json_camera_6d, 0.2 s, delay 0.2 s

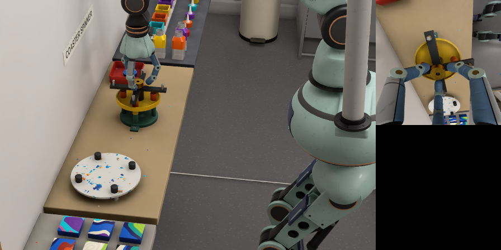R -140 -125 1768, -2 82 57, 66 44 -61, 41, tips 0 -28 146, 25 14 146, -24 14 146. Base. Camera 1840, 2 -82 -57
{"arm": {"position": [-0.140, -0.125, 1.768], "rotation": [0.750, -0.362, 0.554, 0.661, 0.440, -0.607], "gripper": 0.041, "thumb": [0.000, -0.028, 0.146], "index": [0.025, 0.014, 0.146], "middle": [-0.024, 0.014, 0.146]}, "base": [0.000, 0.000, 0.000]}

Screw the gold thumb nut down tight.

{"arm": {"position": [-0.140, -0.125, 1.768], "rotation": [0.252, -0.545, 0.800, 0.967, 0.164, -0.193], "gripper": 0.040, "thumb": [0.000, -0.028, 0.146], "index": [0.024, 0.014, 0.146], "middle": [-0.024, 0.014, 0.146]}, "base": [0.000, 0.000, 0.000]}
